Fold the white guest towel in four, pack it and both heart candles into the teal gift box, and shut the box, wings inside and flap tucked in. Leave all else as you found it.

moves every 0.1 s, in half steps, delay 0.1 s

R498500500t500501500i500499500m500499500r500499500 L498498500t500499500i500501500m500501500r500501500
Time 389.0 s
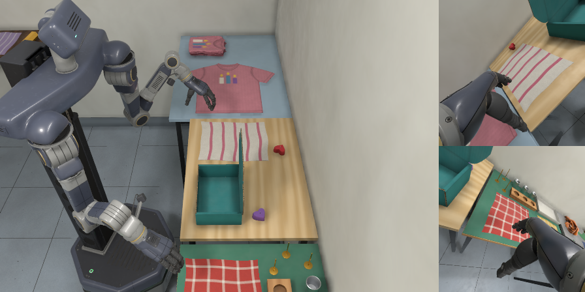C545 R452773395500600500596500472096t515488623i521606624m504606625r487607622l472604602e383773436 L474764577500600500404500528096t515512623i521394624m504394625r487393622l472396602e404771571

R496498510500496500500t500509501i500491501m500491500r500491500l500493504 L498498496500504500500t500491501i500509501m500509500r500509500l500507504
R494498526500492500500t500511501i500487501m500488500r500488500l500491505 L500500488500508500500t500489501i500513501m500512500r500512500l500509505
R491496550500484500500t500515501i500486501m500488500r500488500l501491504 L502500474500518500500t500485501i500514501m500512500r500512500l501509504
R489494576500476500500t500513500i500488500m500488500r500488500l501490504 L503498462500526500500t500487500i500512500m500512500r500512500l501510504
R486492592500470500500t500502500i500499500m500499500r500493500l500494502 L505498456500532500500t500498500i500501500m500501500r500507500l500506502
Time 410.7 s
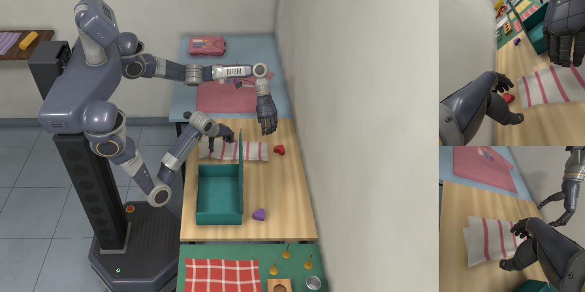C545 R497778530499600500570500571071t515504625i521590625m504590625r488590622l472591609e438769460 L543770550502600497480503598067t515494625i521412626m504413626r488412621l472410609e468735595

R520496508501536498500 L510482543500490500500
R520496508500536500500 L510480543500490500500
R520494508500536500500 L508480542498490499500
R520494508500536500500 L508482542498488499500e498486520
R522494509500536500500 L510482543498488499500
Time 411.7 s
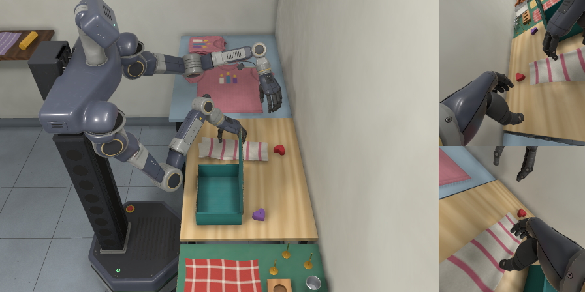C545 R509777535499600501599501513071t515504625i521590625m504590625r488590622l472591609e447764471 L549761573503600494461506592067t515494625i521412626m504413626r488412621l472410609e466729603

R513496504501524498500 L506486527501492498500
R508496500501514498500 L503490518
R503498499500506500500 L500494506500498500500
R501498498500502500500
R498498499
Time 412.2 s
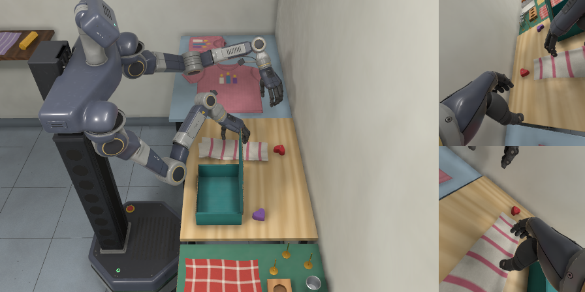C545 R512776536500600500600500497071t515504625i521590625m504590625r488590622l472591609e451760475 L551758579504600494456507590067t515494625i521412626m504413626r488412621l472410609e466727604

hold
R496502499500502500500
R497516501500506500500
R497532503500512500500
R497544503500514500500
R499546504500512500500
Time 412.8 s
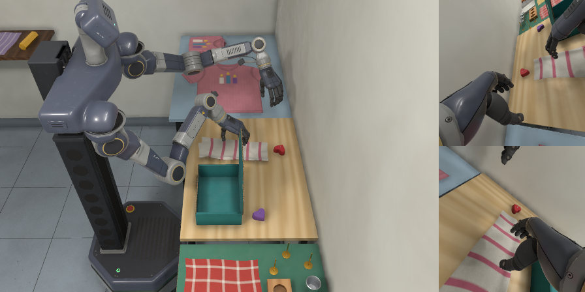C545 R512781537500600500600500491071t515504625i521590625m504590625r488590622l472591609e449761476 L551759579504600494456507590067t515494625i521412626m504413626r488412621l472410609e466727604

R499542502
R498534499
R497526497
R499516497
R499508497
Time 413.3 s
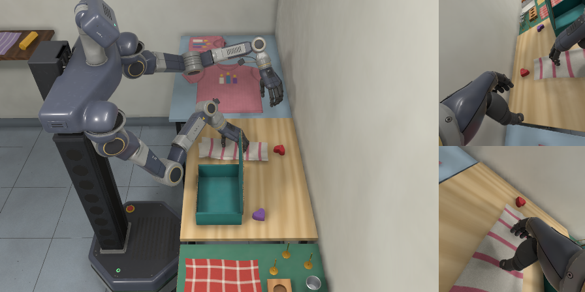C545 R512790538499600500599501487071t515504625i521590625m504590625r488590622l472591609e447762476 L551759579504600494456507590067t515494625i521412626m504413626r488412621l472410609e466727604

hold
hold
hold
R498500499
R498502499
R498504499
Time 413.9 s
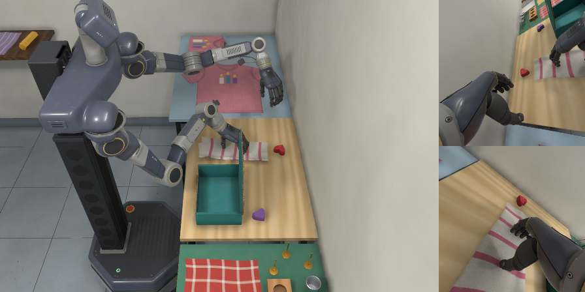C545 R512792538500600500599500487071t515504625i521590625m504590625r488590622l472591609e447763475 L551759579504600494456507590067t515494625i521412626m504413626r488412621l472410609e466727604

R499506497
R499506497
R497508497t500502500i500497500m500499500r500494500l500495500
Rt500506500i500495500m500498500l500495500
Rl500496500
